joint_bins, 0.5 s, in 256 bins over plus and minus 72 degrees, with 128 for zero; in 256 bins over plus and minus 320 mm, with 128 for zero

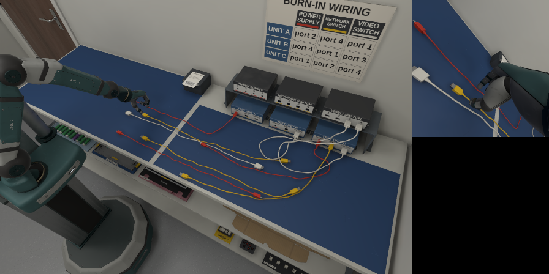R joints -77 27 114 1 -13, 178 540 937, 13 -1 -99, 5 100 0, 17, tips 15 24 124, 15 69 125, 7 43 74. Torso joints 632. Base. Camera 975 -39 1819, -38 49 -78, 86 50 -10

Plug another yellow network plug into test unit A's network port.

123 141 127 115 127 46 128 128 128 128 128 128 128 128 128 128 128 128 128
